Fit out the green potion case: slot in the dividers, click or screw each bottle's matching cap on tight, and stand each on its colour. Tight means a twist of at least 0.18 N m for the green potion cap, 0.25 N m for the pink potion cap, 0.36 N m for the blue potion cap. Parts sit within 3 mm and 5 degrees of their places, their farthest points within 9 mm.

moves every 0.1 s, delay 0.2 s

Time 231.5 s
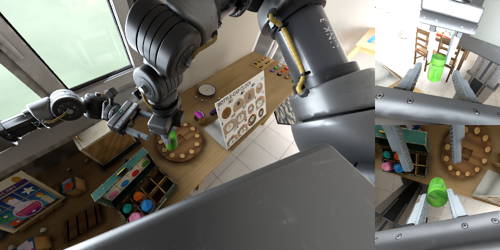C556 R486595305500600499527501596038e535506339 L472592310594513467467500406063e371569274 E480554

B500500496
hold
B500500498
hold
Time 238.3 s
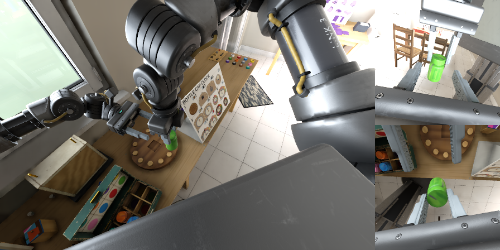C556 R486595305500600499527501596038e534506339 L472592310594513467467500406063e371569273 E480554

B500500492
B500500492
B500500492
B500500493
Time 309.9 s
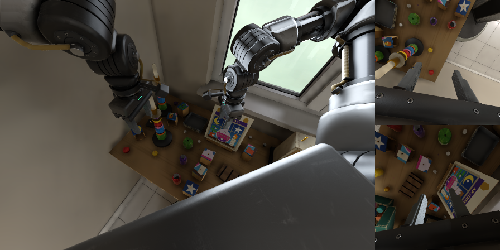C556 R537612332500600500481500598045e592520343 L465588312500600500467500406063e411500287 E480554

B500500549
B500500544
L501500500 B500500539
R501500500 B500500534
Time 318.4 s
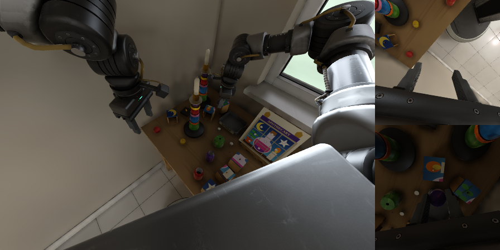C556 R541632375493600503508498600032e593534346 L465588313500600500467500406063e411500287 E480554

R484495436494455503500e493493501
R484495436494455504500e490492502
R484496437494457505500
R483498438494458506500
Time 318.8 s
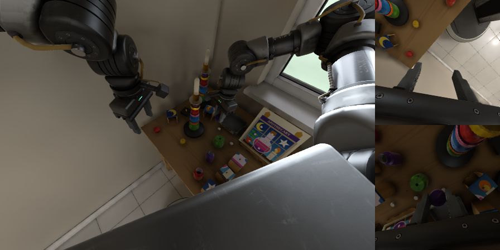C556 R536630349494599492449504586032e593531346 L465588313500600500467500406063e411500287 E480554

R484500447495463506500 L500499500
R486503456495469506500
R490503468496477505500
R493502479497485503500
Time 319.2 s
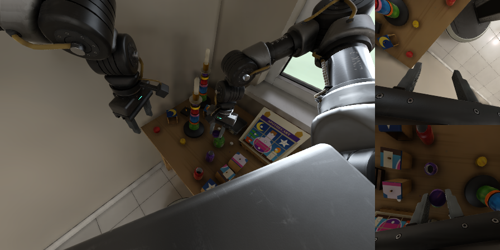C556 R530628326494598482411503545032e587530348 L465587313500600500467500406063e411500287 E480554

R496501489
R498500496499498501500
hold
R500500500500500500500
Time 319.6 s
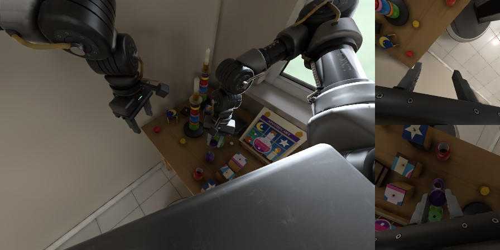C556 R527629316495597476403500522032e582532349 L465587313500600500467500406063e411500287 E480554

hold
R501505500503500499500
R501513500509500498500e481503505
R501522497513499497500e465507508
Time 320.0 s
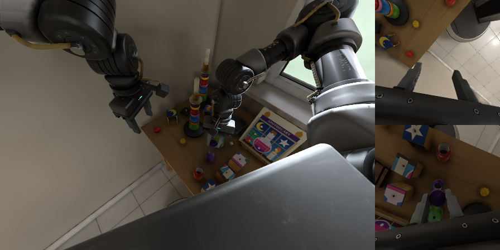C556 R527629316495597476402500522032e582532349 L465587313500600500467500406063e411500287 E480554

R500527494516499496500e451515510
R498525493515500496500
R498518492510500498500
R499512493506500499500
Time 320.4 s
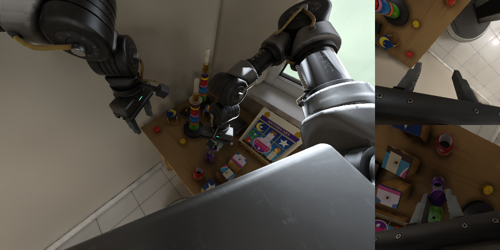C556 R528638315498600491402500521032e570536352 L465588313500600500467500406063e411500287 E480554

R500509496
R500506499
R500503500
R500502501499500500500
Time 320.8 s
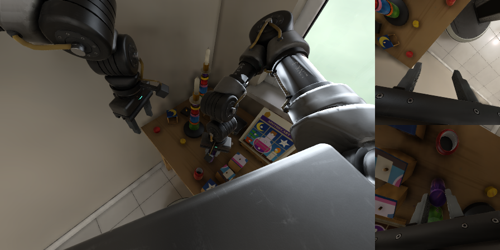C556 R527643312500600502402500521032e558542353 L465588313500600500467500406063e411500287 E480554

R501501503498500500500
R501501503496500501500
R501500503494500501500
R501501502490500502500
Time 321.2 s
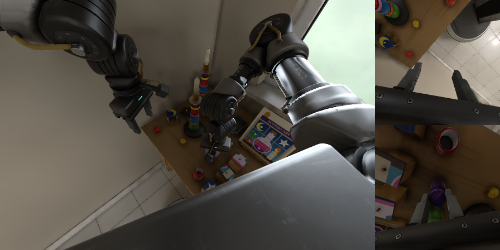C556 R527644313500600501402500521032e559543353 L465588313500600500467500406063e411500287 E480554

R500501502487500503500
R500502501487500504500
R500502500489500503500
R500502499492500502500
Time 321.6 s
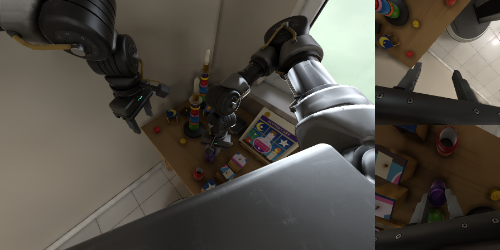C556 R528645314498599488402501521032e571544353 L465588313500600500467500406063e411500287 E480554

R499501498
R499502498
R500503499
R500504499
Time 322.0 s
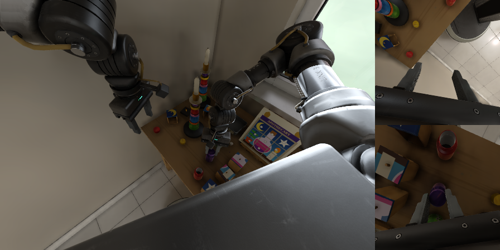C556 R527646314495597476402500521032e578546352 L465588313500600500467500406063e411500287 E480554

R500504500
R500503500
hold
hold
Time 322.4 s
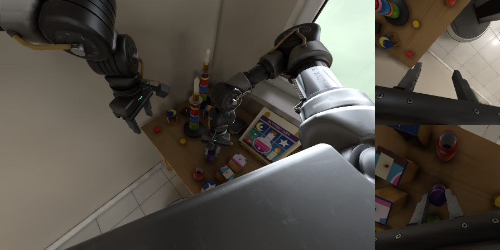C556 R527647313495597476402500521032e578547352 L465588313500600500467500406063e411500287 E480554

R500505500
R500509499
R500512499501500500500
R500514499
R500513499
